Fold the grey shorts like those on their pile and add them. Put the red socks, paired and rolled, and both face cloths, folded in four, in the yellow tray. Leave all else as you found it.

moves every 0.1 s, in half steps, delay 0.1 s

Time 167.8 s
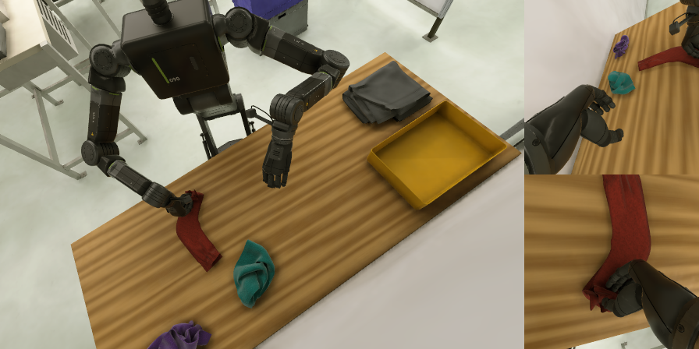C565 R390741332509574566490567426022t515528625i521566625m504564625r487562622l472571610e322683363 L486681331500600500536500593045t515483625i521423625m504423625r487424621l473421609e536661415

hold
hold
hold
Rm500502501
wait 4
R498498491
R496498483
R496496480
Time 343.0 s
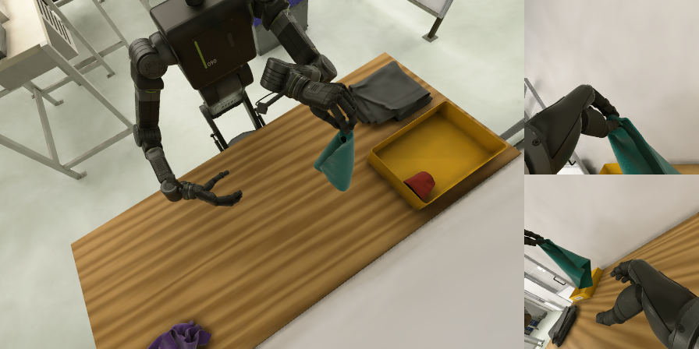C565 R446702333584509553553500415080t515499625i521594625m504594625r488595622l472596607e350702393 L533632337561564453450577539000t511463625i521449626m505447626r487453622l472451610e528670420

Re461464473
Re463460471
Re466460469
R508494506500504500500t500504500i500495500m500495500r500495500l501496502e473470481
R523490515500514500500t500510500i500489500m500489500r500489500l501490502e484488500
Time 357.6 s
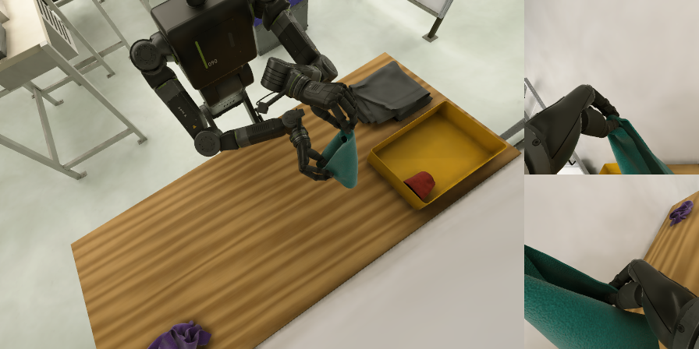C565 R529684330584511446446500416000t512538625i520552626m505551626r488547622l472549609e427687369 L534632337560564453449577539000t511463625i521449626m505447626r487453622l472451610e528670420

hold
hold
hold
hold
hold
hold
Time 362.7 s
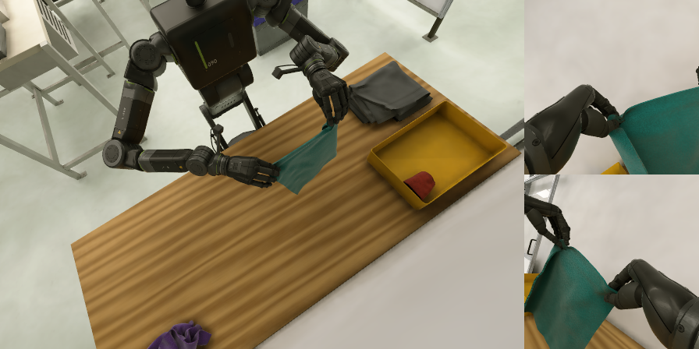C565 R487666327578563497556428459000t513537626i519552626m505550626r488547622l472549609e360670351 L529649355525568431477573564000t513464625i521448626m505448626r487453622l472451610e545683457

R483480504486522512500 L499514508503506500500
R483480504486522512500 L499514508503506500500
R484480506486520512500 L499514508503508500500
R485480505486520512500 L498514507500508500500
R487480506486520512500 L498514507500506500500
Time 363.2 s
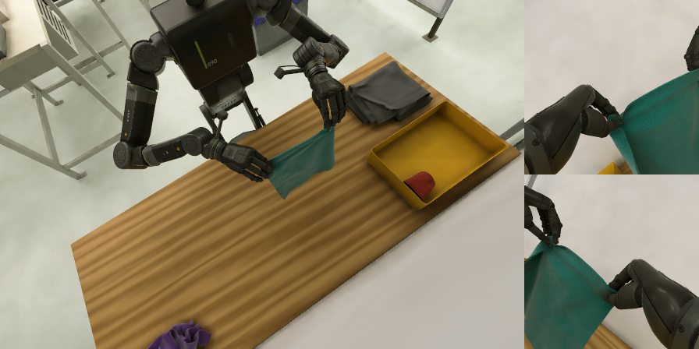C565 R483662328568569475556429458000t513537626i519551626m505550626r488547622l472549609e363676353 L527654356519569431481572567000t514464625i521448626m505448626r487453622l472451610e546684462

R487480506485520513500 L498514507503506500500
R487480506485520513500 L498514507503506500500
R487482506486520512500 L498514507503506500500
L500508506
R493494501497504503500
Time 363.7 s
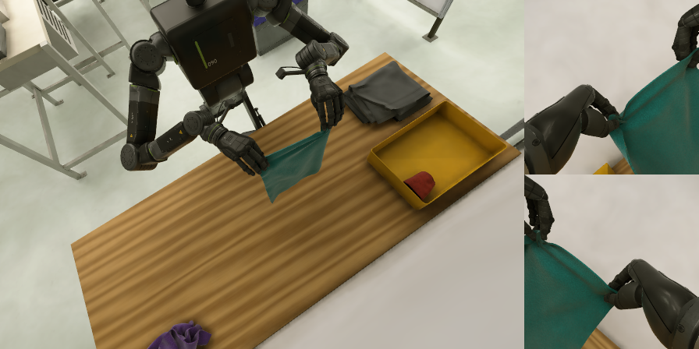C565 R480658329556571457556429457000t513537626i519551626m505550626r488547622l472549609e369677351 L526658357514570430485571569000t514464625i521448626m505448626r487453622l472451610e546685466

R494496500
hold
hold
hold
hold
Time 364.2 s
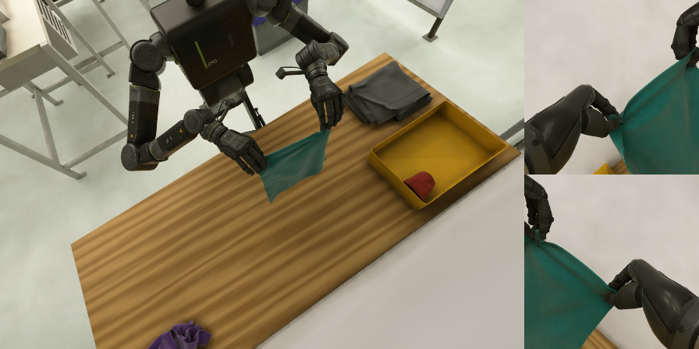C565 R480658329556571457556429457000t513537626i519551626m505550626r488547622l472549609e369677351 L526658357514570430485571569000t514464625i521448626m505448626r487453622l472451610e546685466

hold
hold
hold
hold
hold
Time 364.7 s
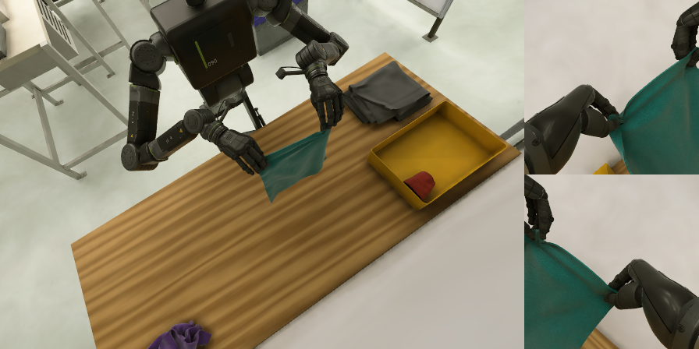C565 R480658329556571457556429457000t513537626i519551626m505550626r488547622l472549609e369677351 L526658357514570430485571569000t514464625i521448626m505448626r487453622l472451610e546685466

hold
hold
hold
hold
hold
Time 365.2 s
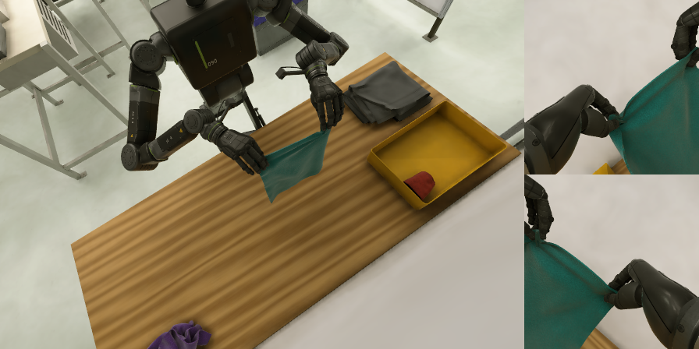C565 R480658329556571457556429457000t513537626i519551626m505550626r488547622l472549609e369677351 L526658357514570430485571569000t514464625i521448626m505448626r487453622l472451610e546685466

hold
hold
hold
hold
hold
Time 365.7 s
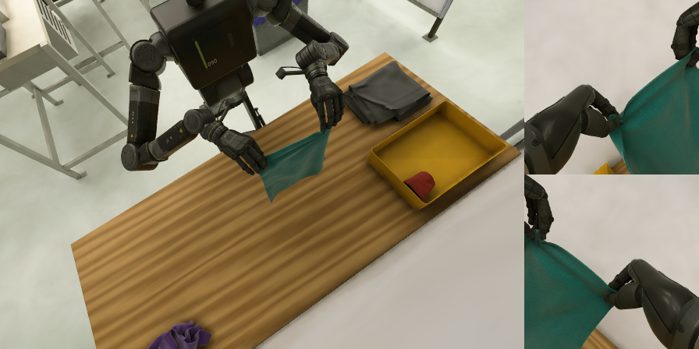C565 R480658329556571457556429457000t513537626i519551626m505550626r488547622l472549609e369677351 L526658357514570430485571569000t514464625i521448626m505448626r487453622l472451610e546685466

hold
hold
hold
hold
hold
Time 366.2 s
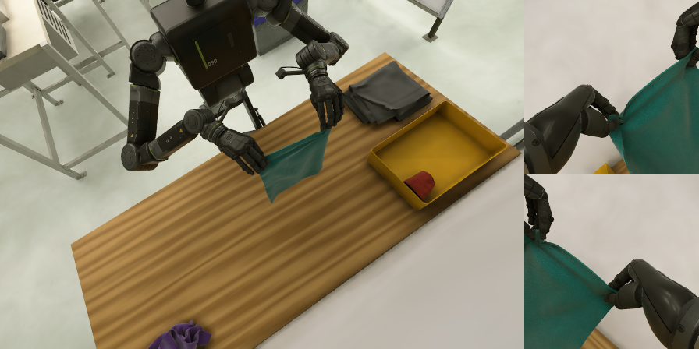C565 R480658329556571457556429457000t513537626i519551626m505550626r488547622l472549609e369677351 L526658357514570430485571569000t514464625i521448626m505448626r487453622l472451610e546685466

hold
hold
hold
hold
hold
hold
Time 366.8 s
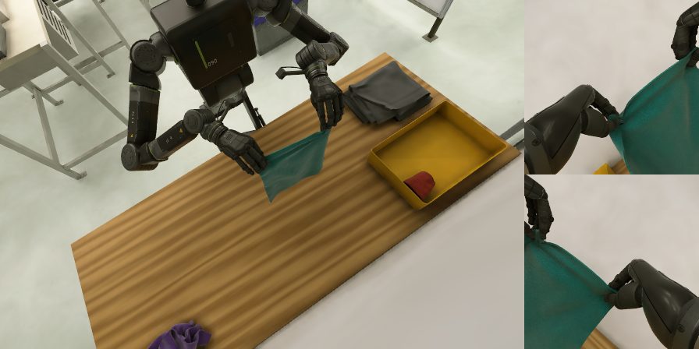C565 R480658329556571457556429457000t513537626i519551626m505550626r488547622l472549609e369677351 L526658357514570430485571569000t514464625i521448626m505448626r487453622l472451610e546685466

hold
R489504512501502502500 L496506514503500497500
R481510524503502503500 L488514526504500499500
R478514527503500503500 L486518533506498500500
R478516527503500503500 L485518531506498500500
R480520525504500505500 L486522527507498499500
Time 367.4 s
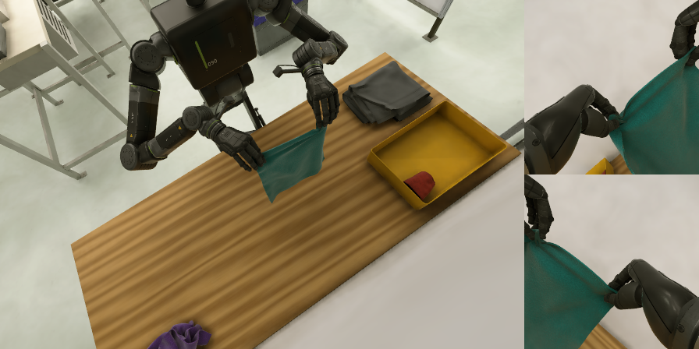C565 R477661334554573458557431455000t513537626i519551626m505550626r488547622l472549609e366678353 L522661363514572432485569571000t514464625i521448626m505448626r487453622l472451610e545686470

R483524523502500506500 L490526525507498499500
R486528517502500506500 L494532521508498501500
R489532512504502505500 L496534517e499502524
R492534506505502506500 L498536510507500499500e498502520
R494536502505500506500 L501538504508500501500e496506517
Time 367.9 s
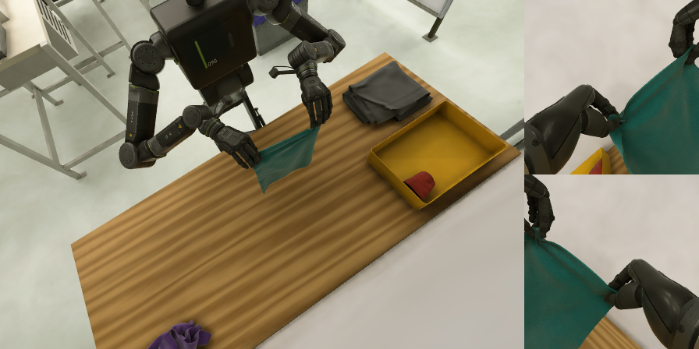C565 R474670339551576460560435453000t513537626i519551626m505550626r488547622l472549609e363681356 L519669367513576436484565574000t514464625i521448626m505448626r487453622l472451610e544688475

R496536498504500505500 L504540502508498501500e493508514
R497536497502500506500 L506538500506498500500e495508512
R502534490502500506500 L510536494506498500500
R507530484503500503500 L515532487506498500500
R512526477503500503500 L517528480506498500500
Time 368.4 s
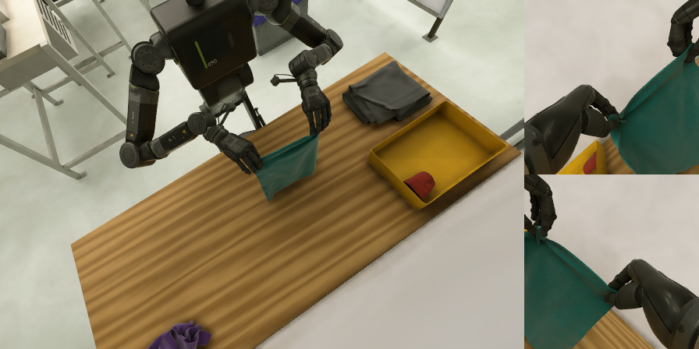C565 R475680337548580463563439451000t513537626i519551626m505550626r488547622l472549609e362683358 L520680365512579440483561577000t514464625i521448626m505448626r487453622l472451610e543690477

R514524473503500503500e507496496 L519528476
R514524473503500503500 L520526475504500499500
R512524474 L520526478504500499500
R513524476503502503500 L520526478504498499500
R513524476 L519526479504498499500
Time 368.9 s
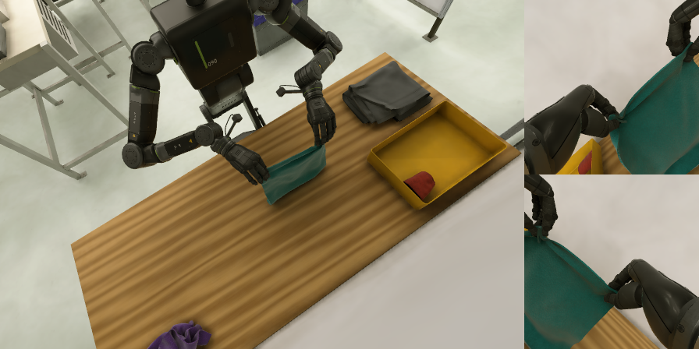C565 R479687330546582465564442450000t513537626i519551626m505550626r488547622l472549609e365684358 L525687359512581443483558579000t514464625i521448626m505448626r487453622l472451610e542691475

R512522474501500502500 L519524479504498499500
R512522474503500503500 L520526478504498499500
R512522474 L520526478
R512522474500500503500 L520524478503500500500
R514522473500500503500 L520524478504500499500
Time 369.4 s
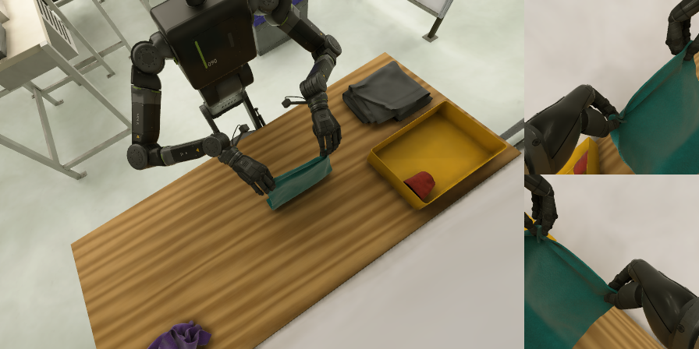C565 R483693324544583466566444450000t513537626i519551626m505550626r488547622l472549609e368685358 L528693353511582444483557581000t514464625i521448626m505448626r487453622l472451610e541691471

R514522473503500503500 L520524478504498499500
R512522474 L520524478504498499500
R512522474501502502500 L520526478504498499500
R512522474501502502500 L519524479
R512524474503500503500 L519526479504498499500
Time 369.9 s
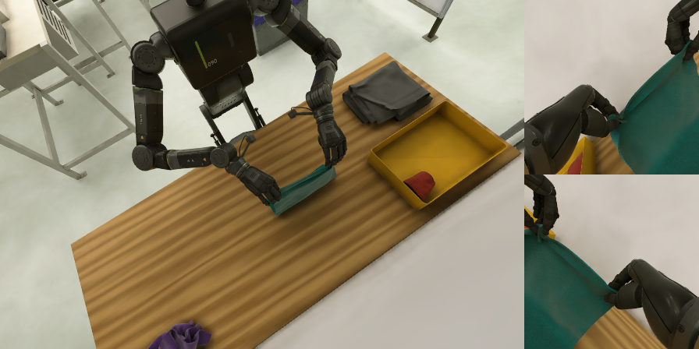C565 R487700317542584467567446448000t513537626i519551626m505550626r488547622l472549609e373686357 L533700346511584447482554582000t514464625i521449626m505448626r487453622l472451610e540692466

R512522474 L519526479
R512522477501500502500 L519526479503500500500
R510524475503502503500 L520526480506500500500
R512524474e519494492 L520526480
R512522474500500503500e519492492 L519526479504498499500
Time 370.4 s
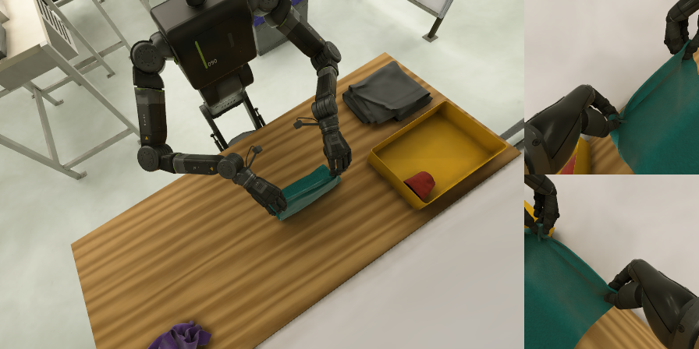C565 R492707311541586469568449447000t513537626i519551626m505550626r488547622l472549609e378685356 L537707339510586449482552584000t514464625i521449626m505448626r487453622l472451610e539691461

R510524475501500504500 L519526479
R510522475 L520526480504498499500
R512524477501500502500 L520526480
R510524475503500503500 L519526479504500499500
R512524474 L519528479504500499500
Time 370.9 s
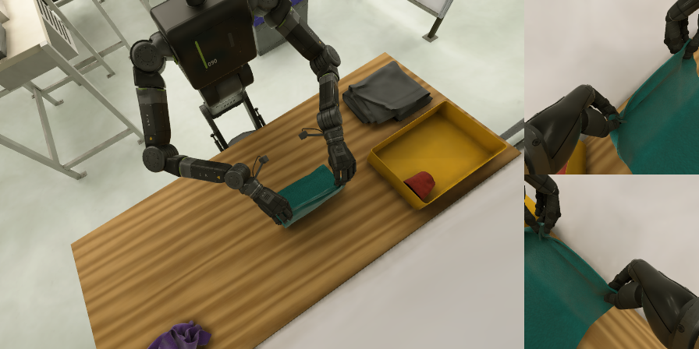C565 R496715304538588470570452447000t514537626i519551626m505550626r488547622l472549609e384685355 L541715332510587452482549585000t514464625i521449626m505448626r487453622l472451610e538690455

R512522474501502502500 L520526480504498499500
R509524477 L517524483
R504512486501500502500 L513514491
R498502494 L507506499
R496498498
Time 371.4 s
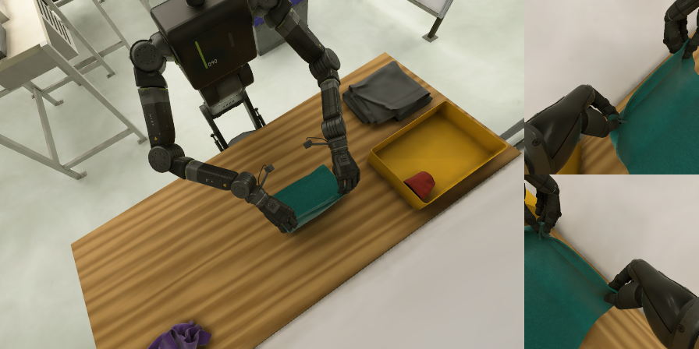C565 R498719300537588471570453446000t514537626i519551626m505550626r488547622l472549609e389684354 L544719328510588453482548586000t514464625i521449626m505448626r487453622l472451610e537689451

hold
hold
R491496505 L499498511
R483492517497502497500 L494496524499498498500
R480490525496502495500 L489494530496498498500
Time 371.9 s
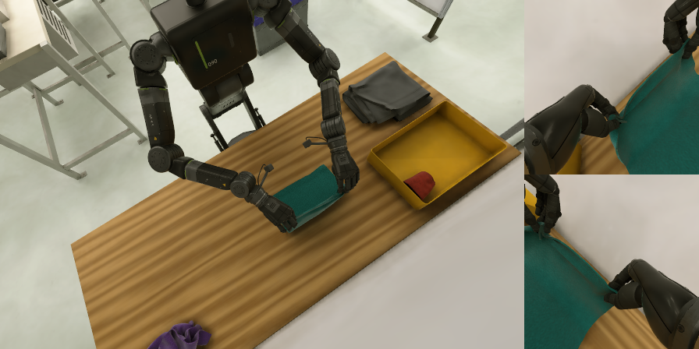C565 R497718302538588470569452446000t513537626i519551626m505550626r488547622l472549609e387685355 L542718330510587452481549585000t514464625i521449626m505448626r487453622l472451610e536690453

R476492528496500495500 L486494533495500497500
R476494528496500495500 L486496533495500497500
R478498527496500495500 L486500533496498498500
R478500527496500495500 L488502532496498498500e496514532
R478502527496500495500 L486506533496500498500
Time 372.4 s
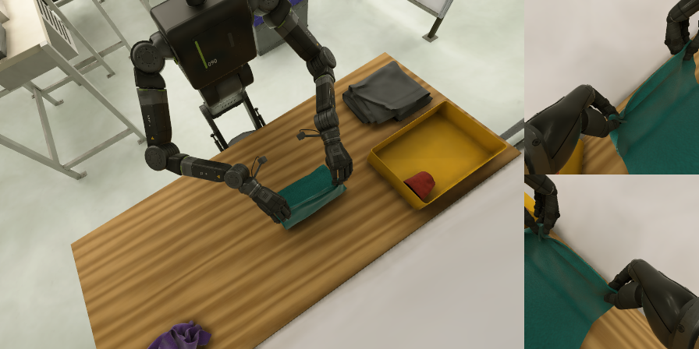C565 R492717310542584467567446449000t514537626i519551626m505550626r488547622l472549609e380691360 L537717339511584447482554582000t514464625i521449626m505448626r487453622l472451610e535695462

R478506527496502495500 L486508533495500497500
R478508527498502494500 L488510532
R478510527498500494500 L486512530496498498500
R478512524496500495500 L488514529496498498500
R480514522497500497500 L488518529496500498500
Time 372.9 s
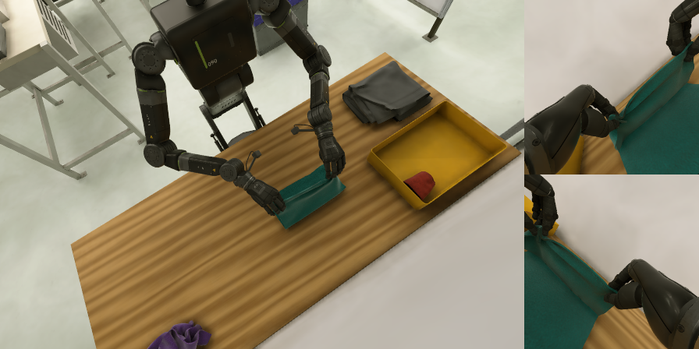C565 R487720317546581464564442450000t513537626i519551626m505550626r488547622l472549609e374697368 L533720346512581442483559579000t514464625i521448626m505448626r487453622l472451610e530701470

R481514524496500495500e480516525 L488518529495500497500
R481518524496500495500 L489520528495498497500
R481520521496502495500 L488522526496498498500
R483522520496502495500 L490524525496498498500
R484524519497500497500 L491526523496500498500
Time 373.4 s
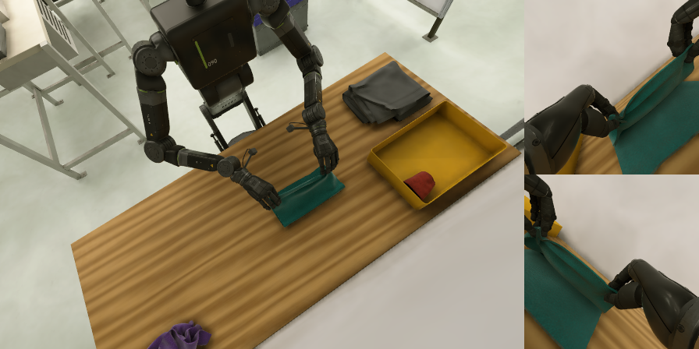C565 R484725323549578462562438452000t513537626i519552626m505550626r488547622l472549609e370703377 L529725351513578439483563576000t514464625i521448626m505448626r487453622l472451610e523706478

R485526516497500497500 L491528521496500498500
R485528516497500497500 L493530519497498497500
R486530514497502497500 L494532518497498497500
R486530512497502497500 L495532515497500497500
R489530509499500496500 L496532514497500497500
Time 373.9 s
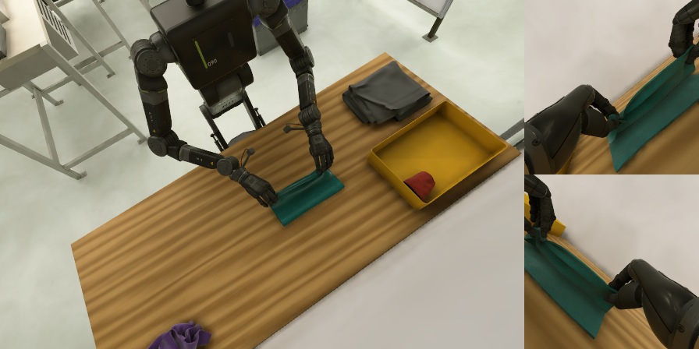C565 R481732327552576460560435454000t513537626i519552626m505550626r488547622l472549609e369708387 L527732356513575435484566574000t514464625i521448626m505448626r487453622l472451610e515710483

R491532508499500496500 L496534514497498500500
R491524505 L499526511
hold
hold
hold
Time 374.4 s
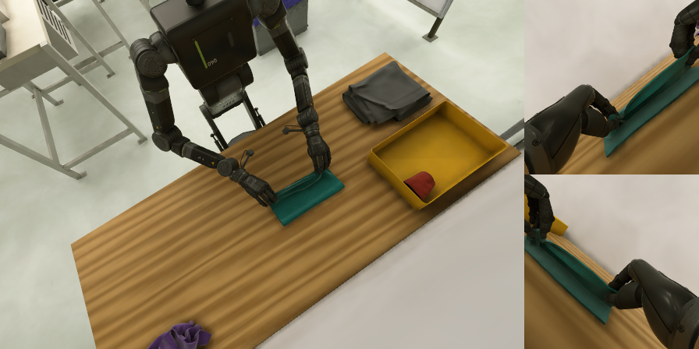C565 R480737329553574459559433455000t513537626i519552626m505550626r488547622l472549609e370710393 L526737358514574434484567572000t514464625i521448626m505448626r487453622l472451610e510712484

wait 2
R499500496 L504498499
R501502492 L507494496
R501502492 L508492494504500499500
R501502492 L508492494
R501502492 L509492495
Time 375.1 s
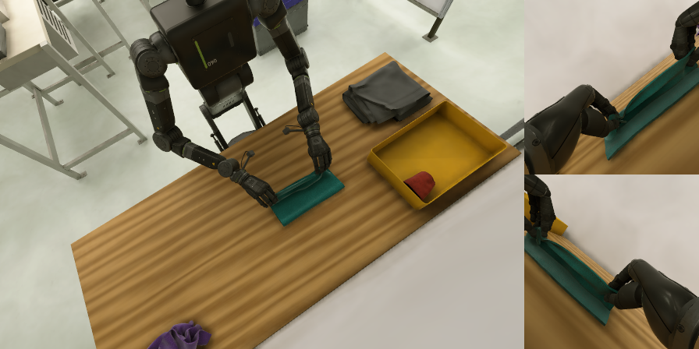C565 R481737328553574459559433455000t513537626i519552626m505550626r488547622l472549609e371710392 L526735356514575435484566573000t514464625i521448626m505448626r487453622l472451610e513711483

R501502492 L509490495503498500500
R501502492 L508490494
R501502492 L508492494504498499500
R499500493
hold
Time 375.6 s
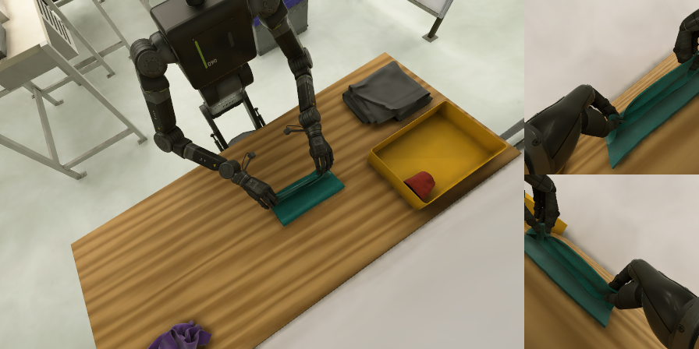C565 R482738326553574459559433455000t513537626i519552626m505550626r488547622l472549609e372710391 L527733354514576437484565574000t514464625i521448626m505448626r487453622l472451610e516710481

hold
hold
Rt504529488i500485494m499495496r499502500l500502500 Lt504476490i499513495m500505497r500497500l499497500
Rt503513494i501498498m499504498r499510501l499509501 L504500502t502495497i500496500m499491500r499486502l497487502
Rt502494498i502511500m499515499r500515500l499519501 Lt501518500i500476501m499477501r499470501l498474502
Rt502486499i502512499r500516500l500520500 L503500503t500526500i499472499m500473500r500470500l502473500
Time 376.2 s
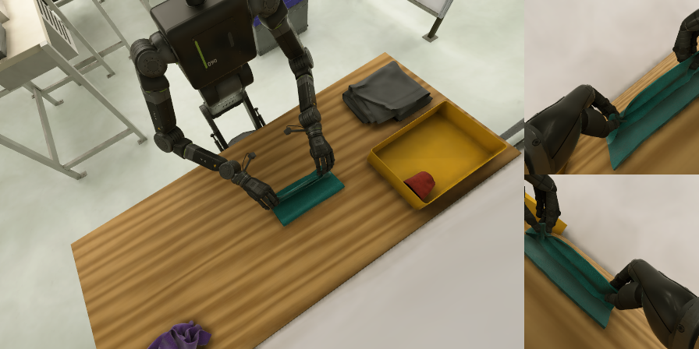C565 R482738326553574459559433455002t514539624i520555626m504556624r487556622l471558610e372710391 L528733355514576437484565574010t515465624i522441627m504439626r486439623l469438612e516710481

Rt501483500i502516500m500514501r501510499l501513499 Lt500527500i499475498m500481499l502481498
Rt500490501i501510500r500509500 Lt500513499i500488498m500490498r501491498
Rt500497500r500505500l501502500 Lm500496499r501496499l501493499
Ri500500499m500501500 Lt500499500
Ri500499500 Lr500499500
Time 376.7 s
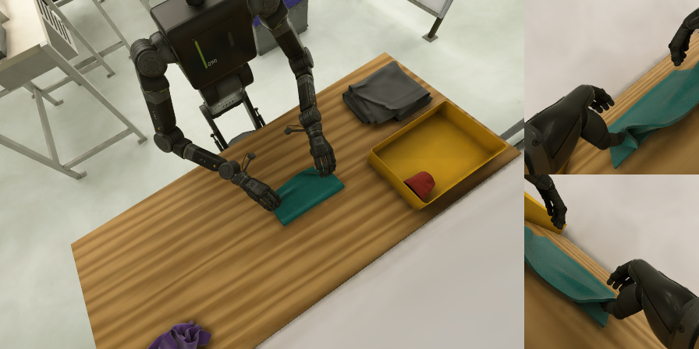C565 R481738326553574459559433454031t515524624i521570625m504570625r487569622l472572609e372710391 L528733355514576437484565575057t515489624i521417625m504418625r488417621l472416610e516710481

hold
hold
hold
L501498502
L500496503
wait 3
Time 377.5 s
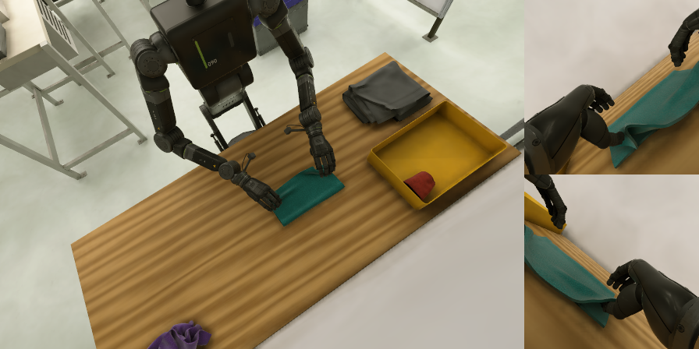C565 R481738326553574459559433454031t515524624i521569626m504570625r487570622l472572610e372710391 L528733355514576437484564575056t515488624i521417625m504418625r487417622l472415609e516710482

L501498502
L500496503
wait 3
L501498502
hold
L500496503
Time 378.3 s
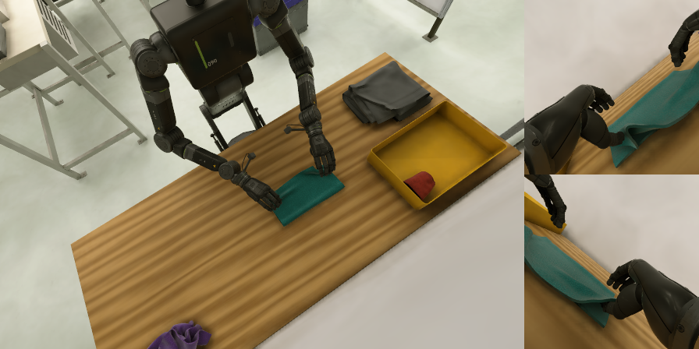C565 R481738326553574459559433454031t515524624i521569626m504570625r487570622l472572610e372710391 L528732356514576437484564575056t515488624i521417625m504418625r487417622l472415609e516709482

hold
hold
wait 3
R502500499 L499500498
hold
hold
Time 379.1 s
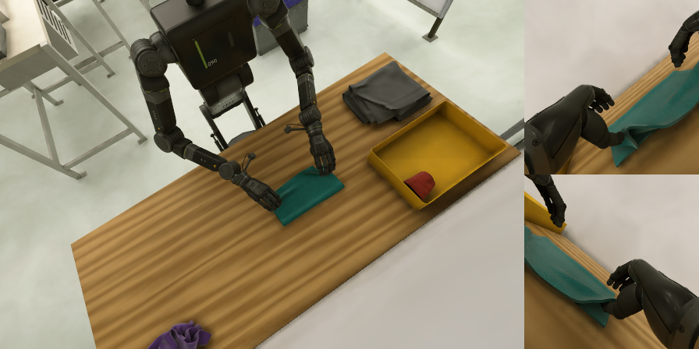C565 R482738326553574459559433454031t515524624i521569626m504570625r487570622l472572610e372710391 L528732356514576437484564575056t515488624i521417625m504418625r487417622l472415609e516709482

hold
L498498510498502501500
L496500520497502500500
L494502526497500500500
L492502525497498500500
L488502520496500498500
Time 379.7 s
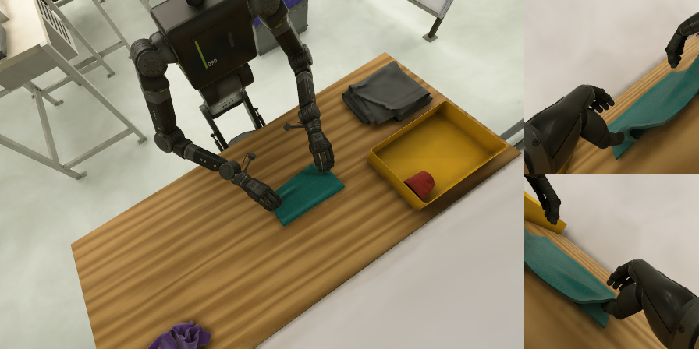C565 R482738326553574459559433454031t515524624i521569626m504570625r487570622l472572610e372710391 L526733361514575435484566573056t515488624i521417625m504418625r487417622l472415609e514710487

L485504516
L484508509
L479510500
L479510494
L481510490
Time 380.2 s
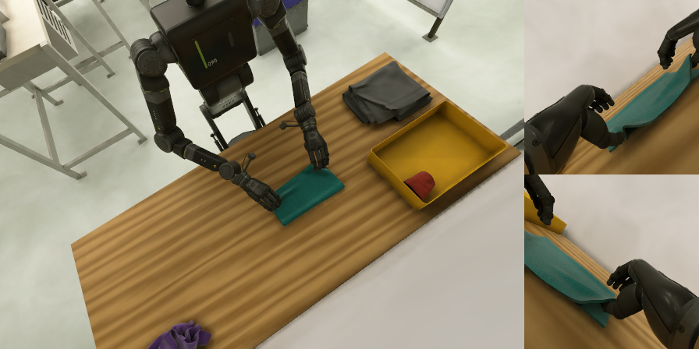C565 R482738326553574459559433454031t515524624i521569626m504570625r487570622l472572610e372710391 L522735362514574435485567573056t515488624i521417625m504418625r487417622l472415609e508712489

L486510486
L487508482
L495506478
L501502476
L503500476
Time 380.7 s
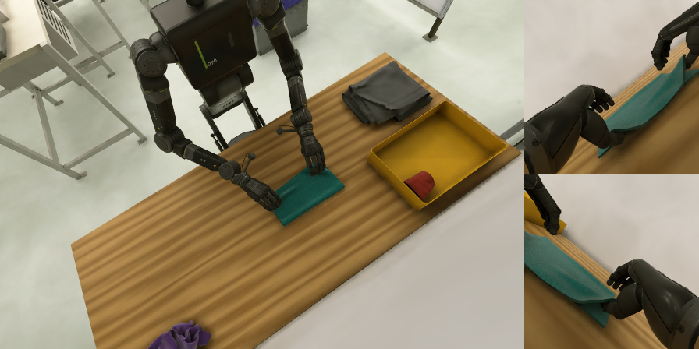C565 R482738326553574459559433454031t515524624i521569626m504570625r487570622l472572610e372710391 L519737356514574435485567573056t515488624i521417625m504418625r487417622l472415609e505714484

L505500478
L507500478
L509498479
L515496490
L520496502
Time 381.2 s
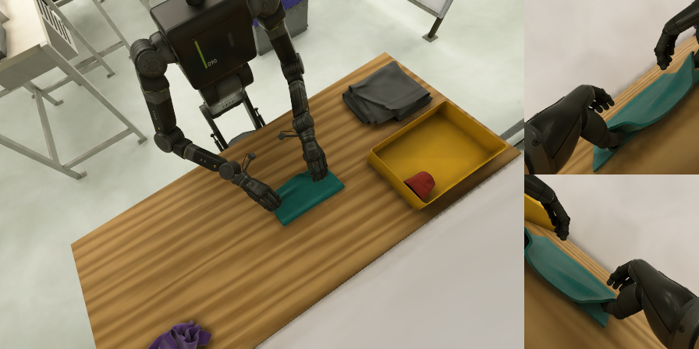C565 R482738325553574459559433454031t515524624i521569626m504570625r487570622l472572610e372710391 L522737352514574435485567573056t515488624i521417625m504418625r487417622l472415609e507713478

L523498509
L522498510
L522496513
L520496514
L520498514
